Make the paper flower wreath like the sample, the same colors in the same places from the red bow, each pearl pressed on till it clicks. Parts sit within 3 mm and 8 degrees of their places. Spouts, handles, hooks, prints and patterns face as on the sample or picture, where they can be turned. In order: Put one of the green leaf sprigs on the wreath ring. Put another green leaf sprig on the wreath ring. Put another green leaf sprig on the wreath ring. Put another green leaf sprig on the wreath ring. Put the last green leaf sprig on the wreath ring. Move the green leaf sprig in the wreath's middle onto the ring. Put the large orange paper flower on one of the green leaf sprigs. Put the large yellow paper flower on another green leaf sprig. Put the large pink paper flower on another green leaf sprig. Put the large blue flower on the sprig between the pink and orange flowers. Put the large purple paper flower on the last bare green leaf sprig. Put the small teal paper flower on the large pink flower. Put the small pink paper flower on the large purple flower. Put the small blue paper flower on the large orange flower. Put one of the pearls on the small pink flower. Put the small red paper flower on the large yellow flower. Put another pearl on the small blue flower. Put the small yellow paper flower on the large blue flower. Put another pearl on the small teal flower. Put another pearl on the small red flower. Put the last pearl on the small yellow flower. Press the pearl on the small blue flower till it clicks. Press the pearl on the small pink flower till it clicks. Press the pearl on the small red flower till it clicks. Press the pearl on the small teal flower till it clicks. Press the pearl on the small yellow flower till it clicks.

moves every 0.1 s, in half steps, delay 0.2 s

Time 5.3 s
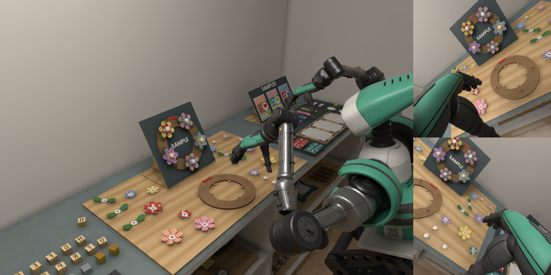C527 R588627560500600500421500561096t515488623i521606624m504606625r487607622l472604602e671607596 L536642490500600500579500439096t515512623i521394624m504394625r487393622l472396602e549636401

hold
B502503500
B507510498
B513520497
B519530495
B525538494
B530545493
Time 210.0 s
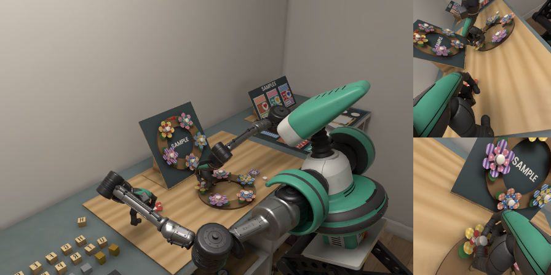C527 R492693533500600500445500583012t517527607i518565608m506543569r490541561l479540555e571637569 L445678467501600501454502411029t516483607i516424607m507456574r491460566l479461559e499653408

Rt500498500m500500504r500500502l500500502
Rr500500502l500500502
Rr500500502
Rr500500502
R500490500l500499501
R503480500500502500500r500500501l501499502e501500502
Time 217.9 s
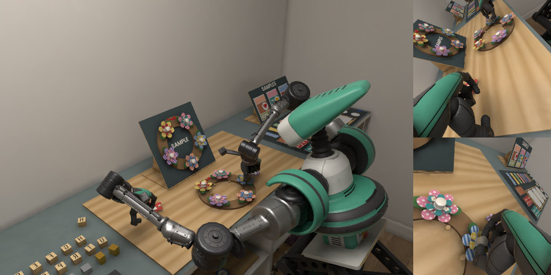C527 R536693543500600500520500598006t518531607i518561608m507543568r490541561l479540555e586614574 L445678467501600501454502411029t516483607i516424607m507456574r491460566l479461559e500653408

Rt500498500i500501500
Rt500498500i500502499
Rt500497501i500503500
Rt499495500i499506500m500500501r500500501l500500501
Rt499494500i499507500m500500503r500500502l500500502
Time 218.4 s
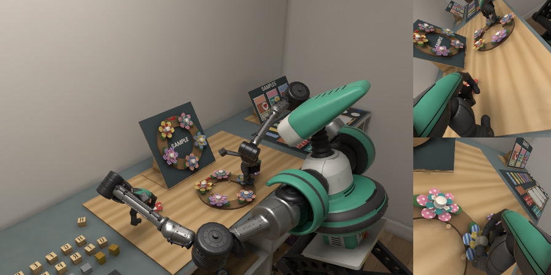C527 R536693543500600500520500598009t518529607i518563608m507543568r490541561l479540555e586614574 L445678467501600501454502411029t516483607i516424607m507456574r491460566l479461559e500653408

Rm500500505r500499503l500499503
Rt500498500r500499503l500499503
Rm500500503r500500502
Rr500500502
R500498500
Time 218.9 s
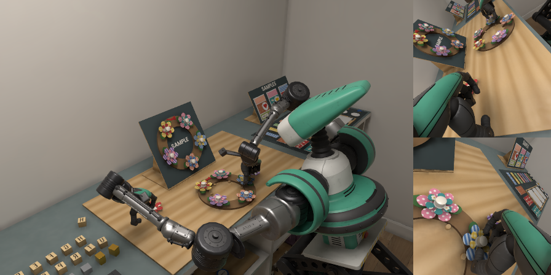C527 R536693543500600500520500598019t517523607i517570608m507543573r490540565l478539559e586614574 L445678467501600501454502411029t516483607i516424607m507456574r491460566l479461559e500653408

R500490500m500500501
R500480500
R500466500
R500456500
R500462500e515482496
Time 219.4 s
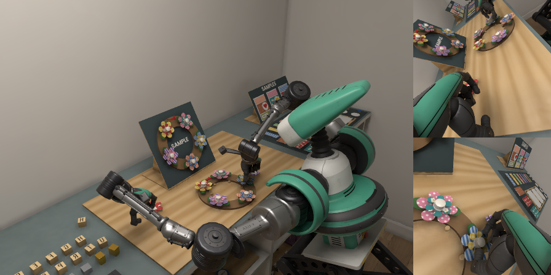C527 R536689543500600500520500598019t517523607i517570608m507543574r490540566l478539559e588613574 L445678467501600501454502411029t516483607i516424607m507456574r491460566l479461559e500653408

R503474500
R500486500
R500494500
hold
hold
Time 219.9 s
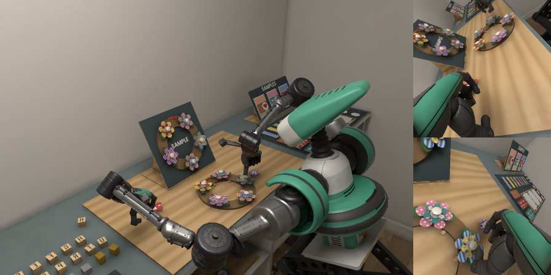C527 R536683543500600500520500598019t517523607i517570608m507543574r490540566l478539559e590610573 L445678467501600501454502411029t516483607i516424607m507456574r491460566l479461559e500653408

R500500490500496500500t500503500i500497500
R499500480500492500500t500505500i500495500
R498502466500486500500
R496502451500480500500i501495500
R496502438500474500500t500502500i501495500
R496504431500470500500i500495500
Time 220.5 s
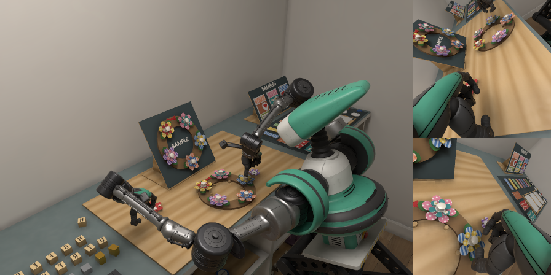C527 R536683539500600500514500599013t517527607i517566608m507543574r490540566l478539559e588610572 L445678467501600501454502411029t516483607i516424607m507456574r491460566l479461559e500653408

R496508431500470500500t500502500i500495500
R497512436500472500500t500503500i500495500e467522478
R497514448500476500500t501504500i501495500e470526488
R498518463497480500500t501504500i501495500e480516488
R499516477497486500500t500504500i501495500
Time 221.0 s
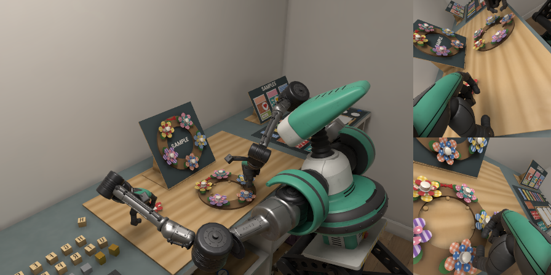C527 R535685521500600501488499599006t517530607i518559608m507543574r490540566l478539559e581612564 L445678467501600501454502411029t516483607i516424607m507456574r491460566l479461559e500653408

R500512490500492500500t500504499i501495499
R500508497
Rt500503500
R501506502t500503500i500499500e497510505
R501510502t500503500e492518509
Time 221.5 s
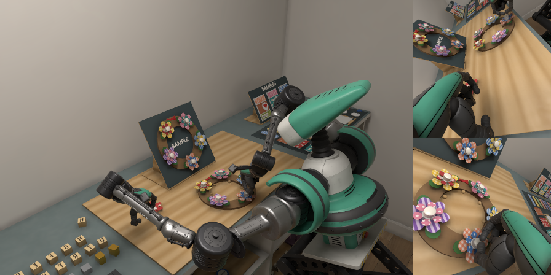C527 R534689516501600501477500597000t518536606i520552607m507543574r490540566l478539559e578614562 L445678467501600501454502411029t516483607i516424607m507456574r491460566l479461559e500652408

R500510500t500504500e489522509
R500508500t500505500e492516506
R502508499t500502499i500498499e494514505
R502512499t501508495i501491495m500500498r500500498l501500499e496508501
R500514500t502515489i503484489m500500497r500500497l501500497
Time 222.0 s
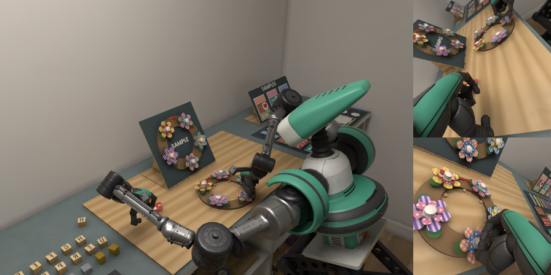C527 R534691516500600501477500597000t517541606i520552607m507543574r490540566l478539559e576619564 L446678467501600501454502411029t516483607i516424607m507456574r491460566l479461559e500653408

R500516500t504519487i504482487m500500497
R500516500t503519487m500500497r500500497
R500520500m500500497r499500497l500500498
R503522500m500500497l500500498e491516502
R503524500m500500497r500500497l500501498e488524504
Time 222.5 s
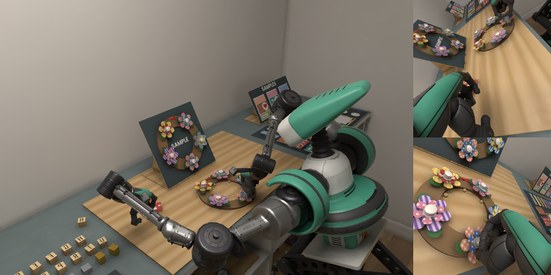C527 R534691516500600501477499597000t517541605i520550606m507543571r491540563l479539556e576619563 L446678467501600501454502411029t516483607i516424607m507456574r491460566l479461559e500653408

R503528500m500500497l500501498e487528506
R503530500t504519488m500500497r500501497l500501498e488528507
Rm500500497l500501498
Rm500500497l500501498
Rm500501498r500501498
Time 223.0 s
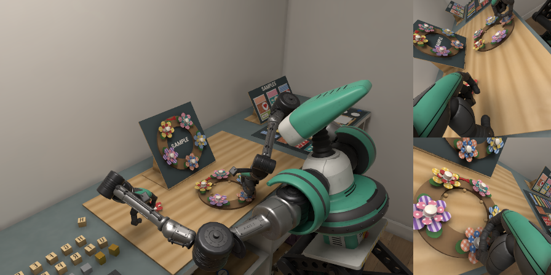C527 R534691516498600501477499597000t517540604i520550605m507543566r490541558l478541553e574623565 L446678467501600501454502411029t516483607i516424607m507456574r491460566l479461559e500653408

Ri504483489
R503526500m500501499r500501499
R503510500r500502499
R503494500
R500486500499498498500
R497480500500496500500t504519487i504482487
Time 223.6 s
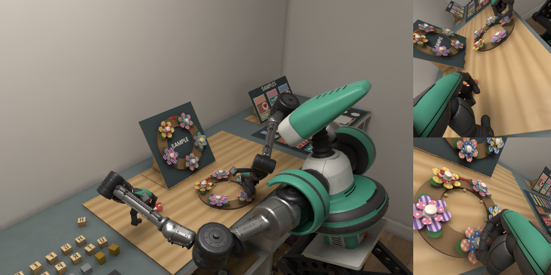C527 R534691516500600501477499597000t517541605i520550606m507545563r490543556l478542551e575623565 L445678467501600501454502411029t516483607i516424607m507456574r491460566l479461559e500653408

R489480496500490500500t504520486
R474484493500484500500
R458488490500478500500
R447492489500472500500t504520486i504483486
R442496486500470500500
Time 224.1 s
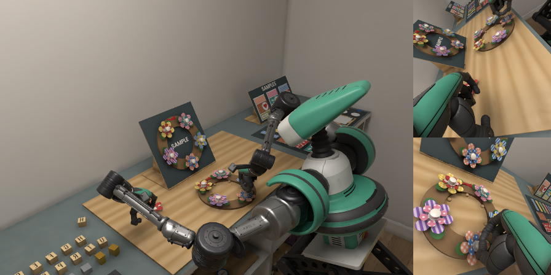C527 R531687515500600500470500595000t517541606i520550607m507545563r490543556l478542551e575621565 L446678467501600501454502411029t516483607i516424607m507456574r491460566l479461559e500653408

R439500485500468500500t503516489i503486489m500501498r499501498l500501498
R440502487498468501500t502511493i502490493m500501497
R443504487498470501500t502507496i502495496r499501498
R453508489500476503500t501501498i501499499m500501498r500501498l500501498
R464510491500480503500t500500499i499501500m500500501r500500501l500500501e488526502
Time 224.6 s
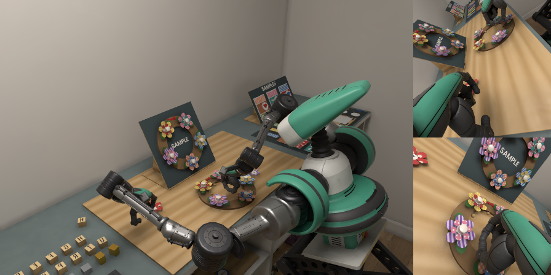C527 R514686511501600500442501582000t517541606i520550607m507546561r490544554l478542550e572624562 L445678467501600501454502411029t516483607i516424607m507456574r491460566l479461559e500653408

R478510495500486500500t500499499i497502500m500499504r500499503l501499503e491528508
R489512499500492500500m500498506r500498505l501498504
R497512500m500499506r500498504l501498504
R502514499t501504498i501496498m500499504r500499503e496522508
R502512499t502512493i502489493e495526509
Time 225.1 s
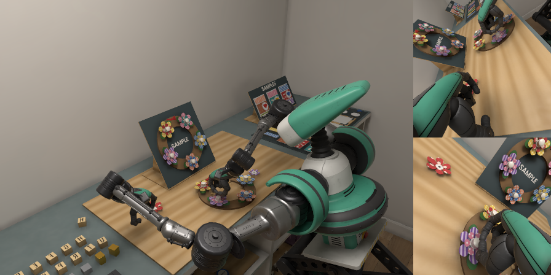C527 R507689510501600500432500573000t517539605i520552607m507545563r490543557l478542552e570629562 L445678468501600501454502411029t516483607i516424607m507456574r491460566l479461559e500653408

R501510502t504519487i504483487m500500499r500501500l501500500e495522507
R501506502t503515490i503487491m500500497r500501497l501501498
R502510499t503511493i503491494
R500512500t504517489i504486490m500500497l500501498
R500514500t504519487i504484488m500501498r500501498l500501498
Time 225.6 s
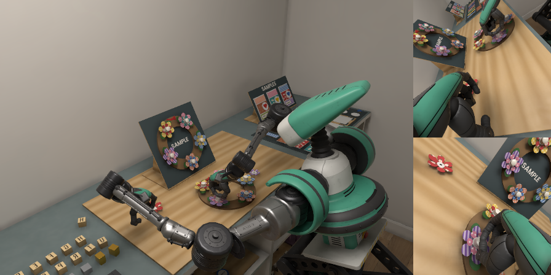C527 R507691510500600500431500573000t517540605i520550606m507544565r490542558l479541553e569633564 L445678467501600501454502411029t516483607i516424607m507456574r491460566l479461559e500653408

R502516499
R502520499i504483488
R500522500t504520487
R502524499t504520488
R502528499
Ri504482488
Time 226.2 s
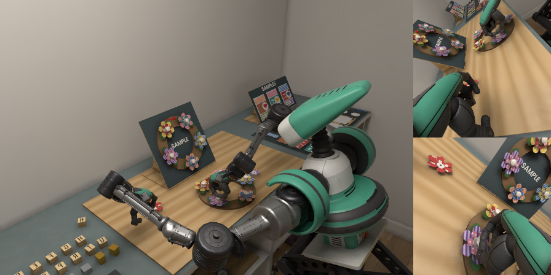C527 R507691510499600500432499573000t517541604i520551606m507545563r490543555l478542550e569634564 L446678467501600501454502411029t516483607i516424607m507456574r491460566l479461559e500653408

R500530500
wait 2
R502512499
R502494499
R500486500
R498480504t504520486i504482486
R494480515
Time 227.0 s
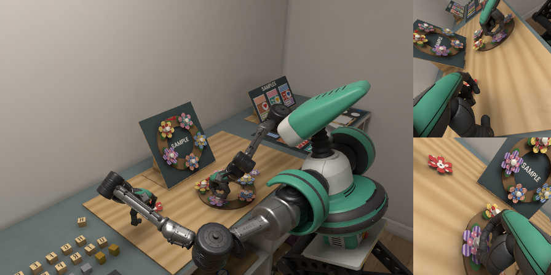C527 R507690509500600500431500573000t517541606i519550607m507545563r490543555l478542550e569633564 L445678468501600501454502411029t516483607i516424607m507456574r491460566l479461559e499653408

R484482528
R473488546e512492518
R464492560
R461498566
R459502567t504519487i504483487m500501499
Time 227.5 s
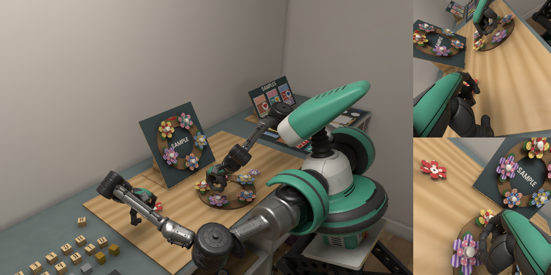C527 R503686516501600500432500573000t517541606i520550607m507545563r490543555l478542550e571632567 L445678467501600501454502411029t516483607i516424607m507456574r491460566l479461559e500653408

R464506557t503514491i503488491m500501497r499501498l499501498
R474510544t502509494i502492494e504530520
R486512527t501504497i501497497e499532514
R493512513t501500499i501501500e501514507
R497514505i501501500m500499503r500499502l501499502
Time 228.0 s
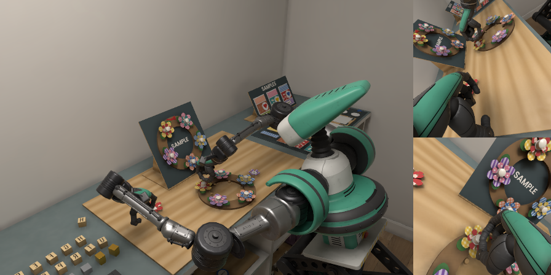C527 R493687532501600500431501573000t516541606i519550607m507546560r489544554l477543549e573638573 L445678467501600501454502411029t516483607i516424607m507456574r491460566l479461559e500653408

R500512500t501500499m500499505r500499504l502498504
R502512499m500498506r500498505l502498505
R502508499i500499499m500499505
R500508500r500499502l501499502
R500510500r500500501
